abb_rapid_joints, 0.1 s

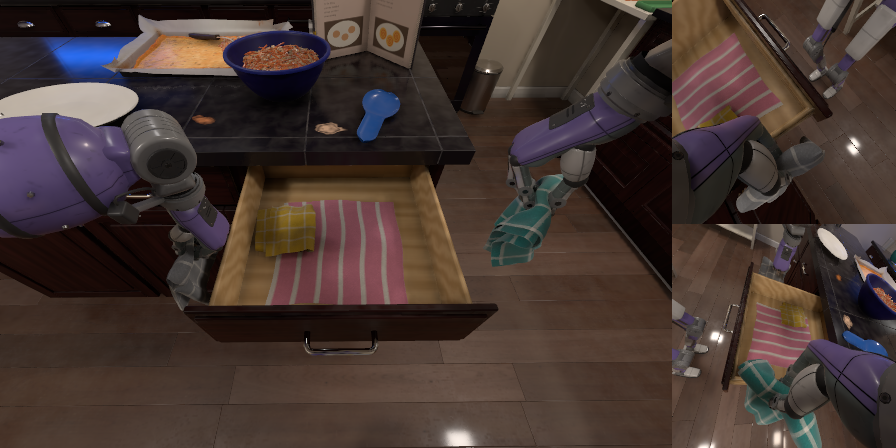R joints 72 56 -23 115 86 -109 -17, 412 -271 1042, -16 -30 -94, 44 83 -34, 0, tips 21 35 125, 21 51 126, 3 47 124, -13 47 122. L joints 97 56 -84 111 74 -90 -34, 425 270 899, 0 68 -73, 0 73 68, 0, tips 13 -41 123, 17 -56 126, 3 -54 124, -12 -49 121. Torso joints 440. Base. Head 0 52. Camera 158 0 1317, 62 0 -78, 0 -100 0
T_ROB_R: MoveAbsJ [72.2,56.1,-22.8,115.3,85.8,-109.0,-17.3], vmax, fine, tool0;
T_ROB_R: g_MoveTo 0.0;
T_ROB_R: Set_thumb [21.0,35.3,125.0];
T_ROB_R: Set_index [21.4,50.8,125.8];
T_ROB_R: Set_middle [2.9,46.6,124.3];
T_ROB_R: Set_ring [-12.6,47.2,121.7];
T_ROB_L: MoveAbsJ [96.8,55.6,-84.2,110.9,73.6,-89.8,-34.3], vmax, fine, tool0;
T_ROB_L: g_MoveTo 0.0;
T_ROB_L: Set_thumb [12.8,-40.7,122.7];
T_ROB_L: Set_index [16.5,-55.8,125.6];
T_ROB_L: Set_middle [3.3,-53.9,124.5];
T_ROB_L: Set_ring [-12.2,-48.7,121.2];
Set_torso [440.0];
Set_base [0.0,0.0,0.0];
Set_head [0.1,51.5];

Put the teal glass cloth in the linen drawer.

T_ROB_R: Set_thumb [19.0,66.8,110.7];
T_ROB_R: Set_index [18.7,30.4,115.9];
T_ROB_R: Set_middle [4.5,40.4,120.8];
T_ROB_R: Set_ring [-12.3,46.6,122.0];
T_ROB_L: MoveAbsJ [96.5,52.8,-84.2,110.5,73.1,-90.4,-32.0], vmax, fine, tool0;
T_ROB_L: Set_thumb [18.0,-64.7,111.7];
T_ROB_L: Set_index [19.3,-37.6,118.1];
T_ROB_L: Set_middle [4.3,-47.6,121.0];
T_ROB_L: Set_ring [-12.2,-48.6,121.1];
Set_base [0.0,0.2,0.0];
